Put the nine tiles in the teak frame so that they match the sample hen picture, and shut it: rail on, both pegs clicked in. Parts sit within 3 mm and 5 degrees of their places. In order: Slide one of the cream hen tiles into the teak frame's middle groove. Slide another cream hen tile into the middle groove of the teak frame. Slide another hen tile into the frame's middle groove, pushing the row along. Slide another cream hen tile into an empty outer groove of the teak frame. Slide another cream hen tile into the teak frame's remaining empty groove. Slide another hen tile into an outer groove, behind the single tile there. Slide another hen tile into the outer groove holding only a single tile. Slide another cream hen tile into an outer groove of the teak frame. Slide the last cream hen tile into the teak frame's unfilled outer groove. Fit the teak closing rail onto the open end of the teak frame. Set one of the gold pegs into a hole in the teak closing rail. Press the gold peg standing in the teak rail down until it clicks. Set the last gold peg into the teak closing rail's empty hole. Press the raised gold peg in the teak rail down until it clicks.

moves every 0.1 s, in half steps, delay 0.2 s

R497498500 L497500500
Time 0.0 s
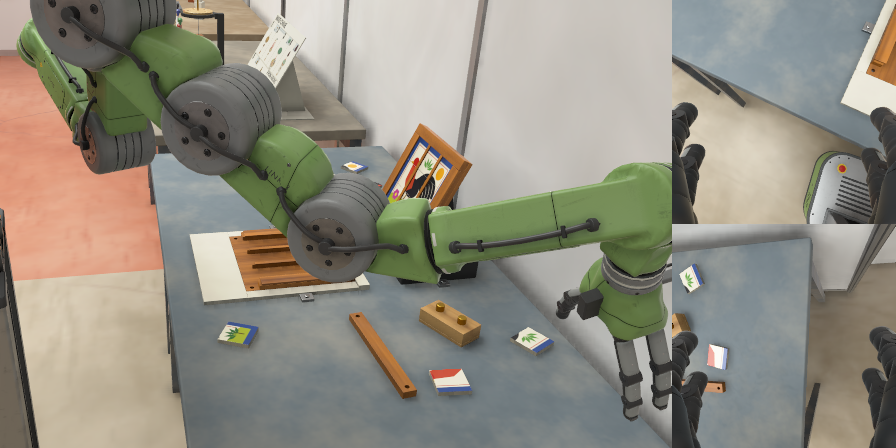C526 R588617418520592535530528409126t518426647i518574647m482574647r482426647e504580420 L400622592540583539565505424126t518574647i518426647m482426647r482574647e420592510

hold
R497500500497502500500
R497504500496506502500
R500506500496508502500
R501510498493512502500
R502514497490516503500
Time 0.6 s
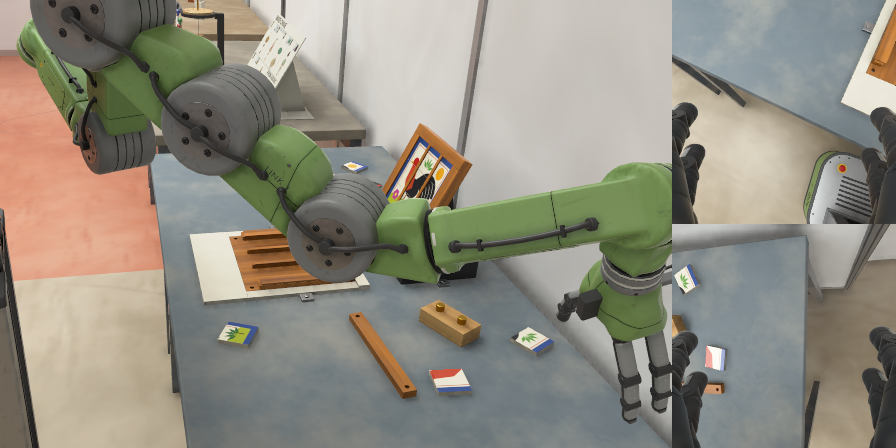C526 R588618418520592533528527408126t518426647i518574647m482574647r482426647e504580420 L400622592540583539565505424126t518574647i518426647m482426647r482574647e420592510

R504518495488520503500
R504520495485522504500
R503522492483526502500
R506520492480530500500
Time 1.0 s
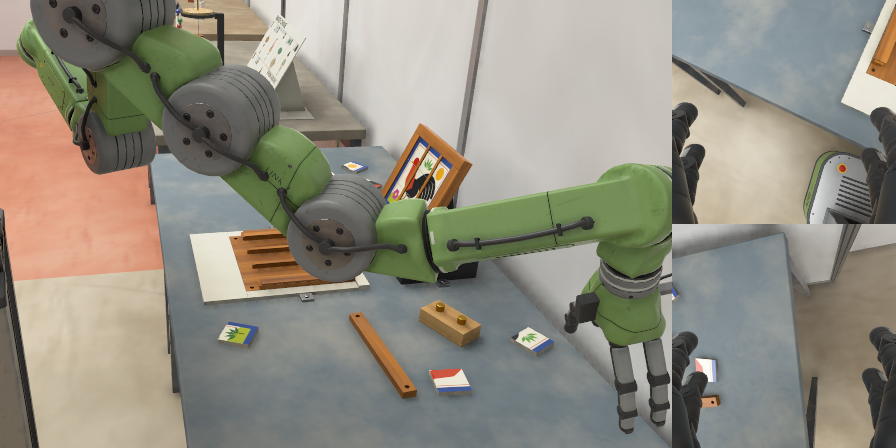C526 R589621417521595525517522404126t518426647i518574647m482574647r482426647e504581422 L400622592540583539565505424126t518574647i518426647m482426647r482574647e420592510

R507520490478532499500
R507518490478534496500
R508516489478538493500
R510510490477540488500
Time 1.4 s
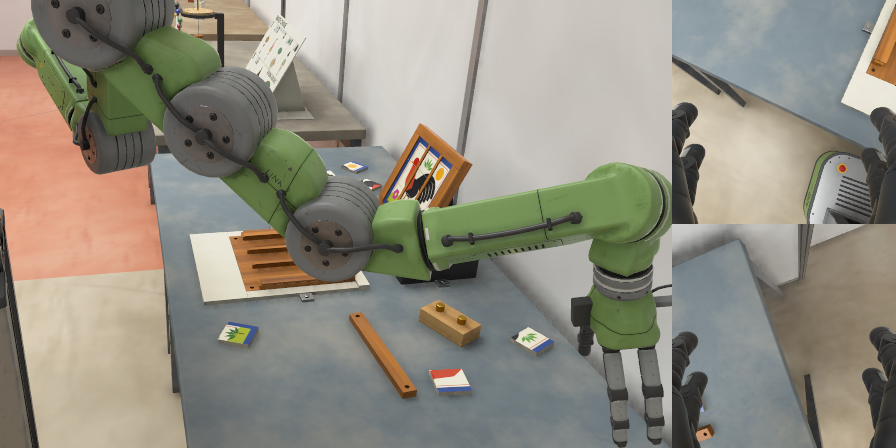C526 R591627414523597504492506401126t518426647i518574647m482574647r482426647e503584427 L400622592540583539565505424126t518574647i518426647m482426647r482574647e420592510

R512506491475540484500
R512500494474540478500
R512496494475538474500
R510492493471536468500
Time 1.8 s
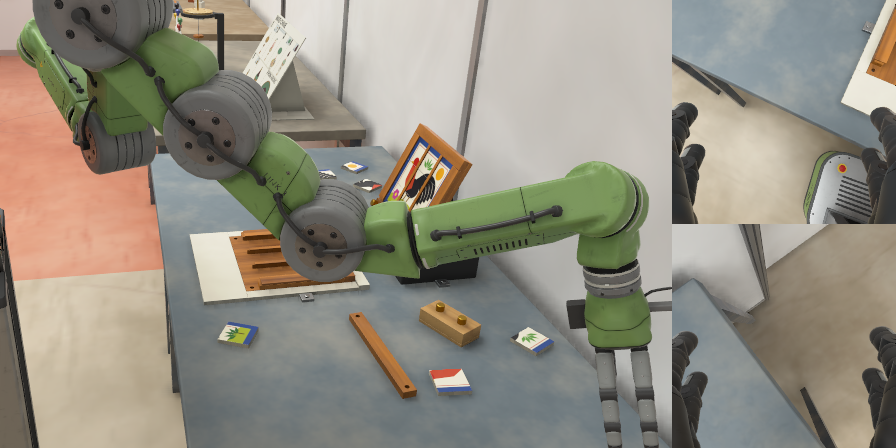C526 R594629411529594483467493406126t518426647i518574647m482574647r482426647e501588432 L400622592540583539565505424126t518574647i518426647m482426647r482574647e420592510

R507488490463534462500
R497488488450526460500
R485486486436510462500
R476484495427494471500e433544530
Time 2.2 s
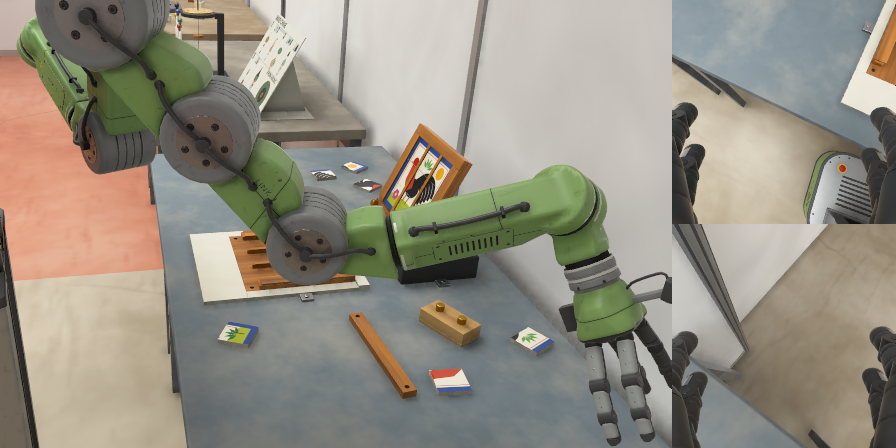C526 R597627408542576450437484424126t518426647i518574647m482574647r482426647e496593439 L400622592540583539565505424126t518574647i518426647m482426647r482574647e420592510

R475480514421482479500e429540522
R479476542420470480500e425540517
R484472575423456480500e420542513
R500456610432442474500e424534505
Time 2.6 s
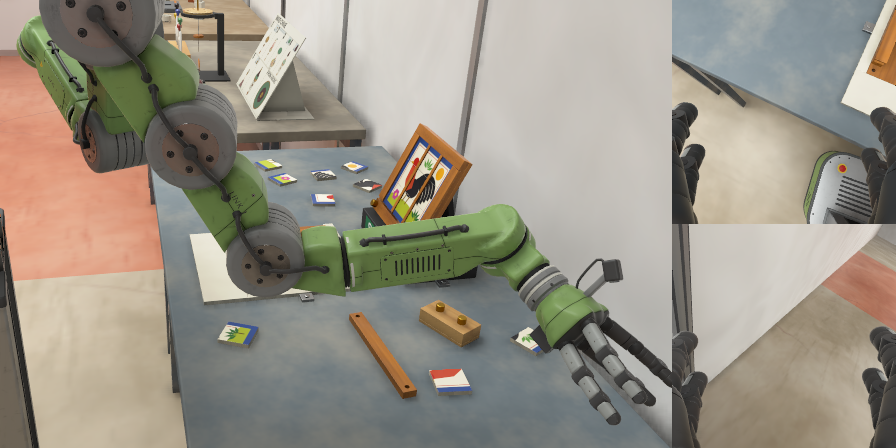C526 R593622408558531425436459434126t518426647i518574647m482574647r482426647e482602446 L400622592540583539565505424126t518574647i518426647m482426647r482574647e420592509

R523438627452434467500e446522499
R540420620481432466500e475510496
R548410606503434470500e496500495
R545408594514434475500e508496493
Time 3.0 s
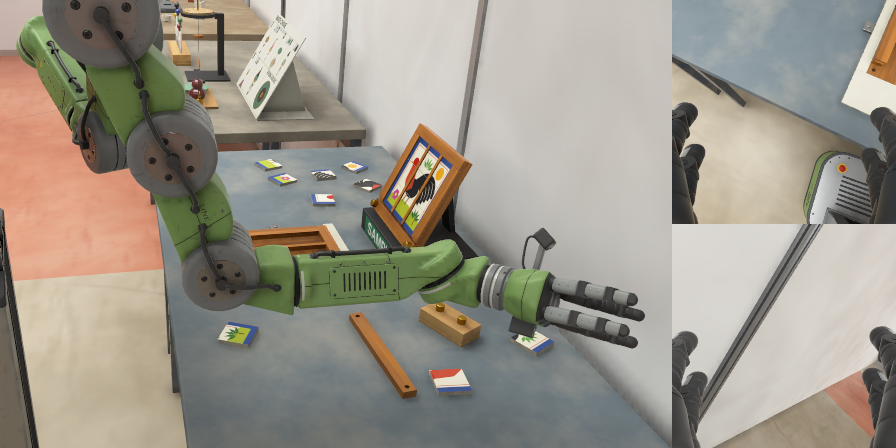C526 R597610432587489451454444431126t518426647i518574647m482574647r482426647e468609447 L400622592540583539565505424126t518574647i518426647m482426647r482574647e420592509

R534414588516436485500
R519424584516438495500
R507434580514440501500
R498446573512444507500
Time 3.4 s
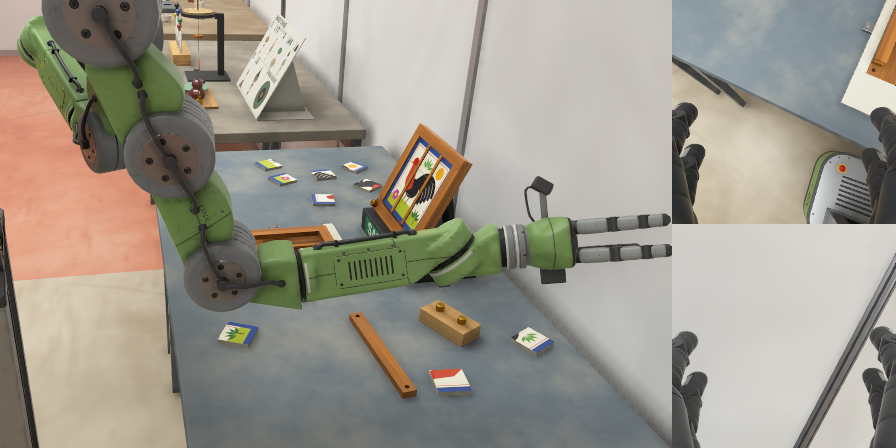C526 R606592454597478493484457411126t518426647i518574647m482574647r482426647e469609446 L400622592540583539565505424126t518574647i518426647m482426647r482574647e420592509

R489460564511450516500
R483482552508456526500
R482488541504462531500
R477498530503468532500
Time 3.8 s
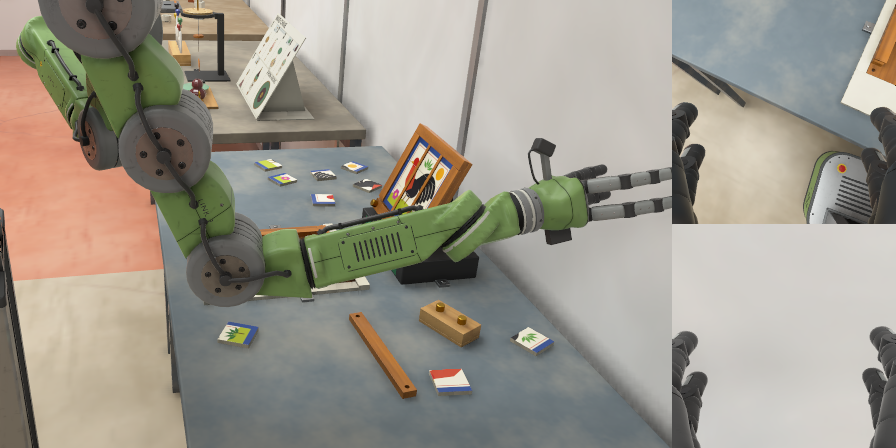C526 R606583470595485528522467408126t518426647i518574647m482574647r482426647e470606445 L400622592540583539565505424126t518574647i518426647m482426647r482574647e420590509

R474506518501474536500e514498491 Le495512504
R471512506500480537500e516500492
R470516493496488539500
R470518483496494539500
